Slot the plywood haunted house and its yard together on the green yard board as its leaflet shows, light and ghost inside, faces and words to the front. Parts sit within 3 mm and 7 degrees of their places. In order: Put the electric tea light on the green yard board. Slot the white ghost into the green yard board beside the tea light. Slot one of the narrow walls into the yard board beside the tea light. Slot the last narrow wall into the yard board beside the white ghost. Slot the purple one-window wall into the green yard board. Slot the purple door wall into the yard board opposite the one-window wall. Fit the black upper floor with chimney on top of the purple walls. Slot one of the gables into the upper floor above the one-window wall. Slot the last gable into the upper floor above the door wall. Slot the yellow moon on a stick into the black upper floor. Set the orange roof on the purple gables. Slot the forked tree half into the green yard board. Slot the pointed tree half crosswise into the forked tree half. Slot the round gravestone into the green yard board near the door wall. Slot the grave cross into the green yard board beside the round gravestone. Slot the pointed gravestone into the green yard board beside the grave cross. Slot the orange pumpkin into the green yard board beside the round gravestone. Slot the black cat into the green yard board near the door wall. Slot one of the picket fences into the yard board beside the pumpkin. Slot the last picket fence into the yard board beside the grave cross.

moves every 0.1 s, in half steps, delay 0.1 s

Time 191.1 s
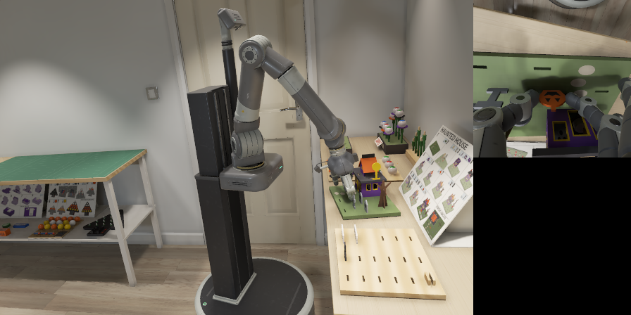C519 R594656563524597506506493600039t500468676i530603672m500531678r470607671e517514580

Rt500496500m500503500
Rt500495500m500504500
Rt500494500i500510493m500504500r500509494
Rt500494500i500516489m500502500r500510493
Rt500495500i500516489r500509493
Rt500496500i500511492r500508494
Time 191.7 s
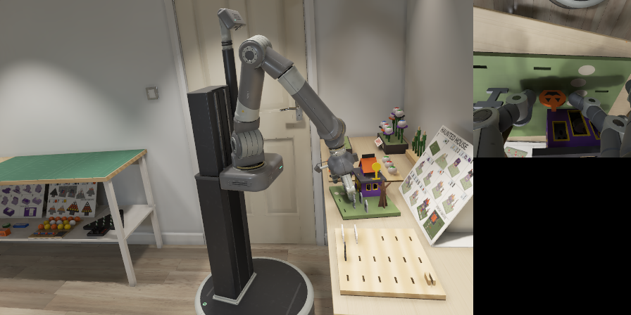C519 R594656563524597506506493600050t500462676i530616663m500535678r470615665e517514580

Rt500497500i500507494
R500500500i500505496r500507495
R498496499r500505496
R496480500r500506495
R491466501t500501500r500505495
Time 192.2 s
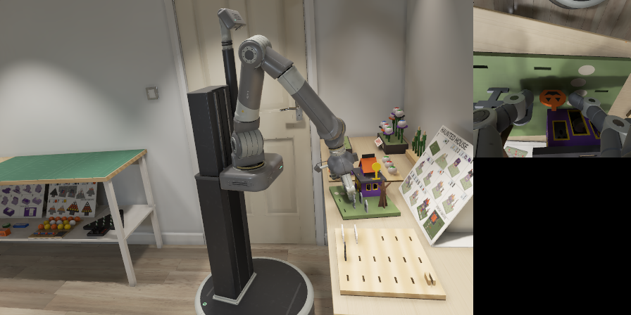C519 R594654563524597506506493600052t500460676i530625657m500535678r470622660e516513581

R489456502t500502500r500503497
R489456500r500503497
R494474500r500503497
hold
Rr500505496
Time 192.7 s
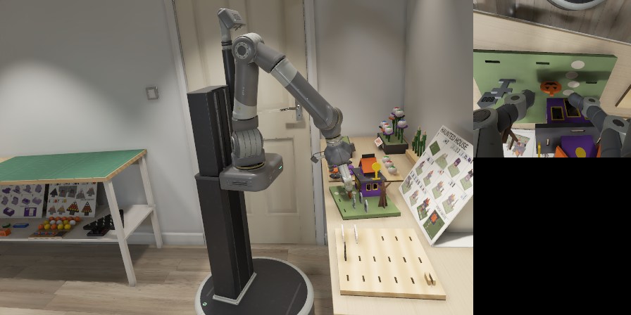C519 R592646564524597506506493600051t500461676i530624657m500535678r470621660e511510591

R500500500
R499494497t500504500m500495499r500503497
R495478481t500505500r500501499
R487466456500502500500m500495500
R477472427501504503500t500505500m500496500
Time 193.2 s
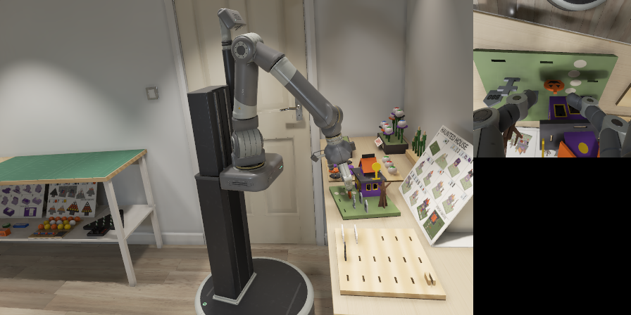C519 R590641559524597506506493600042t500465676i530624657m500531678r470625657e510510593

R470488407500504504500t500505500m500496500
R466496394500504504500t500502500r500499501e493508446
R466496394499506504500t500509498i500498502m500486496r500495504e490510443
R466496394499506504500t500502499i500500499m500496499r500499501
R467496397498506506500t500508498i500497502m500489497r500496504
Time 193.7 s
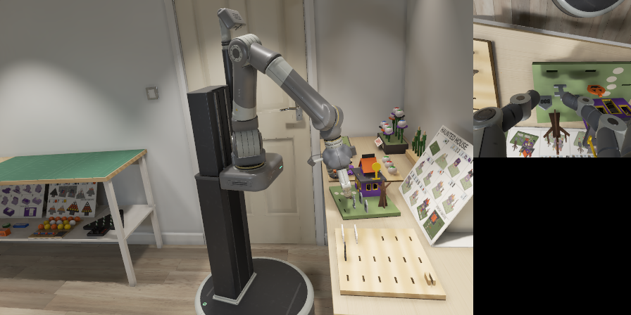C519 R582639534521598505510492599027t500471675i530624658m500522676r470622659e508511583

R468496395t500498501i500502498m500507502r500503498
R468496395499504504500i500503497
R466496394499506504500i500503497
R467496397498506506500i500505496
R467494397498506506500r500502498
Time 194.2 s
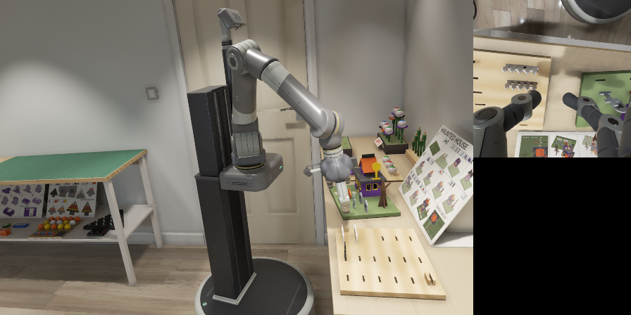C519 R571638502517598504516493599032t500471675i530619662m500527678r470623659e506518564

R468494395499506504500i500505496
R466496394499504504500i500505496
R466498399499504504500i500502498
R471508405497506503500
R474522417i500501499
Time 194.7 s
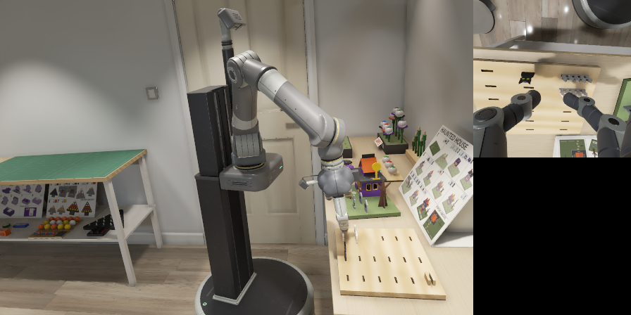C519 R562638474514599503520494598033t500471676i530623659m500527678r470623659e505528548

R487544450499502502500i500503497
R500554483
R506536500
R503512503
R499500502
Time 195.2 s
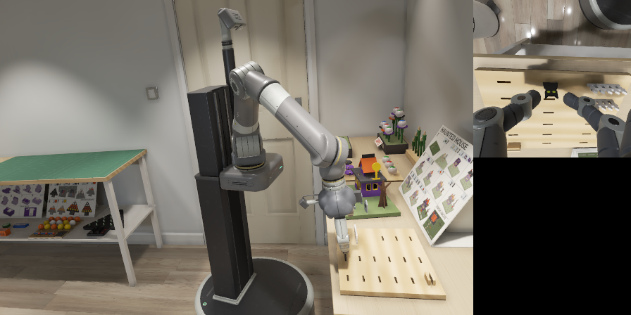C519 R561647467513599503521494598033t500471676i530622659m500527678r470623659e506534541

hold
R500500500
R500510500498500499500
R502522501
R504526500
R504524500
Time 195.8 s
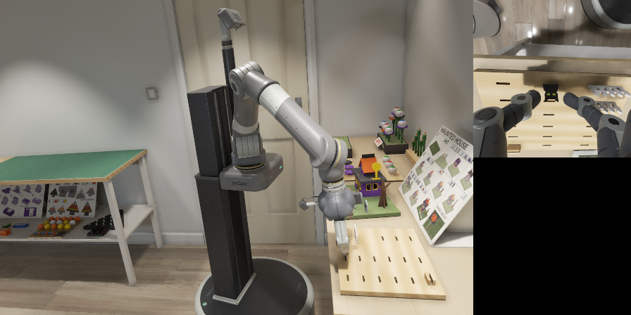C519 R561649467513599502521495598033t500471676i530622659m500527678r470623659e506534540

R500514500
hold
hold
hold
R502504501t500504500i500502498m500497500r500502498
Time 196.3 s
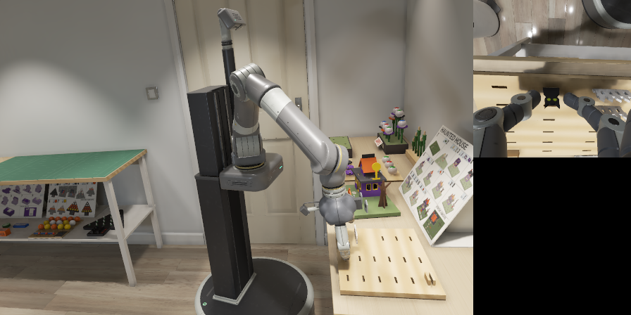C519 R561653467513599502521495598033t500471676i530622659m500527678r470623659e506536539

R502506501m500496500
R500506500t500504500
Rt500504500i500503497m500496500
Rt500504500m500496500
Rt500504500m500496500
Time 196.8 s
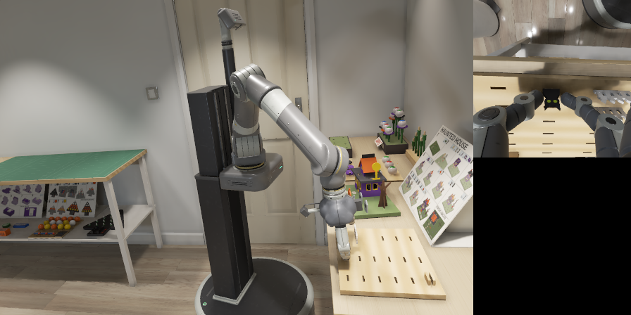C519 R561654467513599502521495598023t500476676i530621660m500522678r470622660e506536539

Rt500504500m500496500
R500498500t500504500m500496500
R500488500t500504500m500496500
R500478500t500501500m500498500
R500472500t500503499i500502498m500494498r500501499
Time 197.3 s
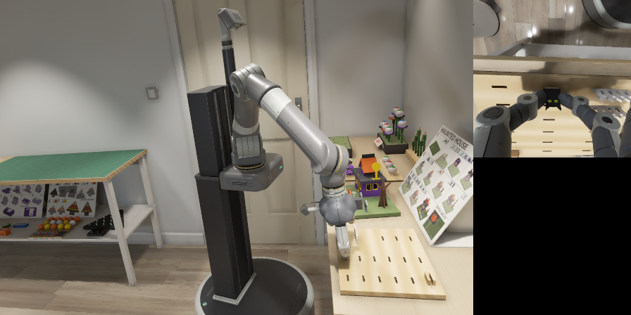C519 R561651467513599502521495598016t500479676i530621660m500519678r470622660e506535540

R500468500t500506497i500497502m500489495r500496503
R500452506i500494505r500493506
R502438518499500502500t500508497i500493505m500488496r500492506
R513456554i500495504r500494504
R527484590502496501500i500496503r500495503
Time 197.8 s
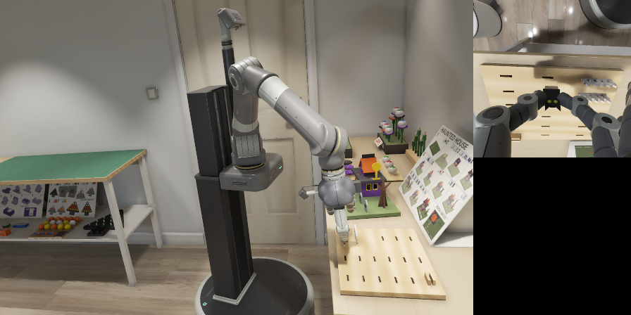C519 R562639473513599501521496598014t500480675i530612668m500518677r470612668e506528547

R533496607i500494504r500494504
R531498609500496500500t500507498i500497502r500493504
R530498610500496500500r500493504
R531498609502496501500i500499501
R531500609502494501500r500495502
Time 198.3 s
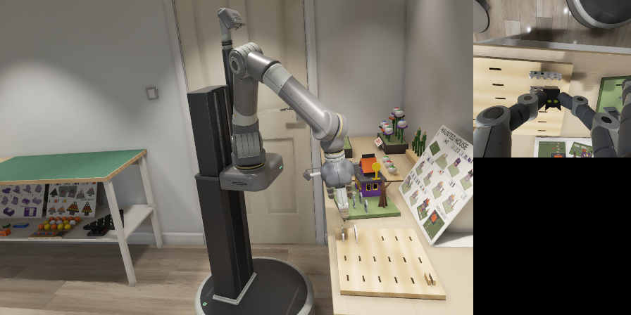C519 R571639503513599502518496598014t500480675i530608670m500518678r470603673e508518565

R530500606
R531498607503496499500i500501499r500495502
R531498609503496499500i500501499r500495502
R531498609502494501500
R529498608i500497502
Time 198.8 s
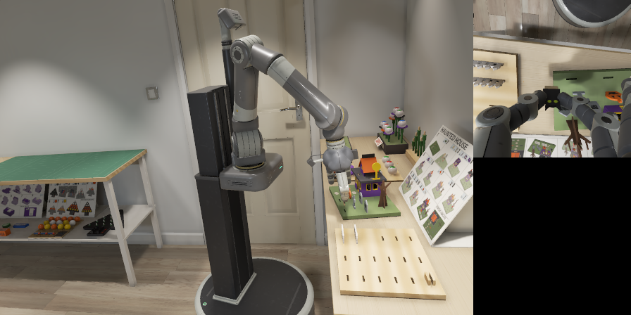C519 R580638533512599502513496599014t500480675i530607671m500518678r470596676e510512582

R531500607503496499500
R531500607503494499500
R529498608
R531498609502496501500i500501499
R531498607500494500500
